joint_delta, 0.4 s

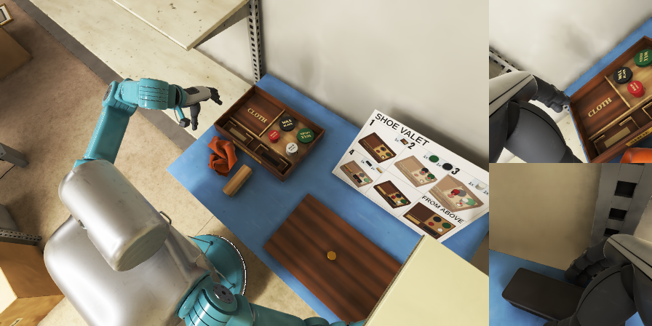R joints 33 53 16 61 30 -65 81, 527 -726 40, 60 16 -79, -11 -96 -27, 57, tips 15 11 124, 21 83 125, 4 83 125. L joints 106 32 -54 115 69 -115 70, 500 132 326, 0 0 -100, -100 0 0, 96, tips 15 12 123, 21 -106 124, 4 -106 125. Torso joints 198. Base. Camera 249 -313 987, 26 33 -91, 61 -78 -11

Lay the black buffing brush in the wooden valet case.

R502499498498498503500487t500508500i500492500m500492500
